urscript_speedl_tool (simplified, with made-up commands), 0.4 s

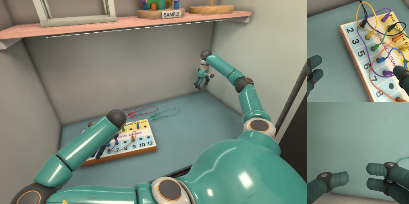R 323 543 1020, 0 100 -1, -82 -1 -57, 22, tips 0 -20 129, 12 19 131, -12 19 131. L -256 541 515, -48 83 30, 24 -21 95, 107, tips 0 63 146, 12 -62 147, -12 -61 147. Base. Camera 716, -2 54 84, 100 4 0

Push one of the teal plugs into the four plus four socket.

right: speedl(in_tool([-0.017, 0.037, 0.000, -0.10, -0.03, -0.13]), a=5)
right: rq_move(210)
right: set_thumb([0.000, 0.000, 0.000])
right: set_index([0.000, 0.000, 0.000])
right: set_middle([0.000, 0.000, 0.000])
left: speedl(in_tool([0.001, -0.002, -0.001, 0.00, 0.00, 0.00]), a=5)
left: rq_move(37)
left: set_thumb([0.000, 0.000, 0.000])
left: set_index([0.000, 0.000, 0.000])
left: set_middle([0.000, 0.000, 0.000])
set_base([0.000, 0.000, 0.000])
